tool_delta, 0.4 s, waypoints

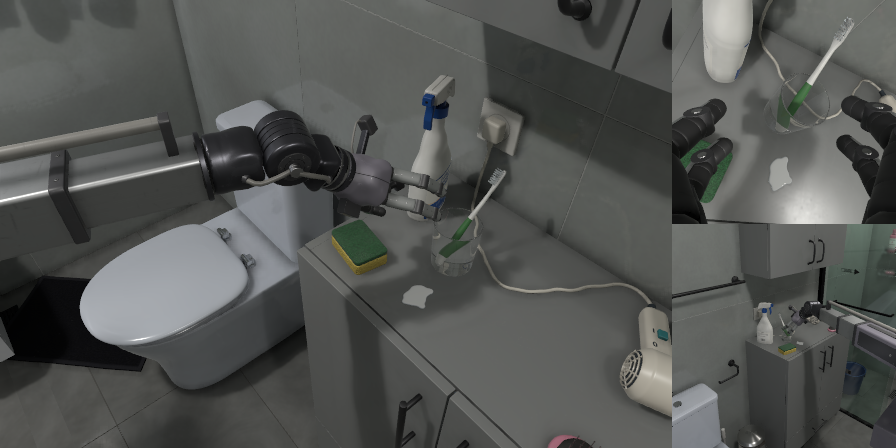R 98 527 603, 68 65 33, 69 -43 -58, 91, tips 18 -54 147, 18 54 146, -18 54 147, -18 -54 146. Camera 1594, -2 69 73, 100 2 0

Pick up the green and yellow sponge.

R466435493529483454501t500500500i500500500m500500500r500500500
